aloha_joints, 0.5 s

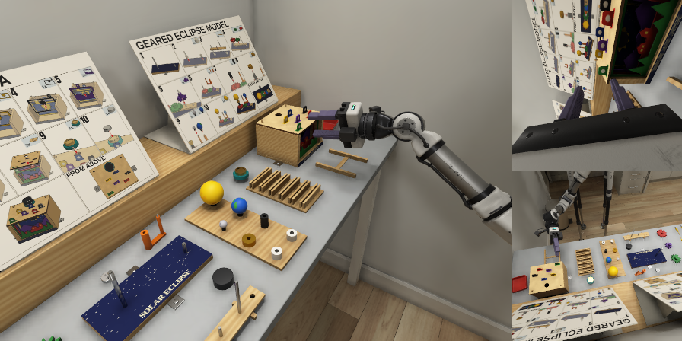R joints 99 32 -78 117 -117 42 49, 783 -187 891, 95 25 -18, -9 -33 -94, 50. Torso joints 605. Base. Camera 348 462 1260, 60 -58 -55, -71 -70 -4
[1.732, 0.560, -1.367, 2.036, -2.037, 0.739, 0.855, 0.45, 0.605, 0.000, 0.000, 0.000]

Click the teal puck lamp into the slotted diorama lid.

[1.490, 0.782, -1.328, 2.051, -2.238, 0.879, 0.943, 0.45, 0.605, 0.000, 0.000, 0.000]
